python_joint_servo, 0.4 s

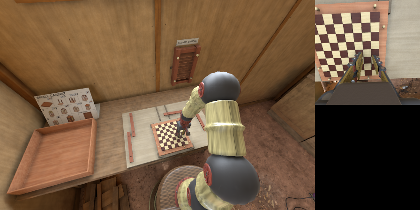R joints 12 9 47 105 0 18 -16, 445 -88 65, 0 0 -100, 8 -100 0, 34. Torso joints 303. Base. Camera 53 177 970, 62 -11 -77, -18 -98 0
arm.servo_j([0.210, 0.165, 0.826, 1.826, -0.002, 0.317, -0.287])
arm.gripper.move(0.034)
torso.move(0.303)
base.move(0.000, 0.000, 0.000)

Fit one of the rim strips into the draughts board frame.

arm.servo_j([0.288, 0.199, 0.780, 1.760, -0.001, 0.395, -0.365])
arm.gripper.move(0.039)
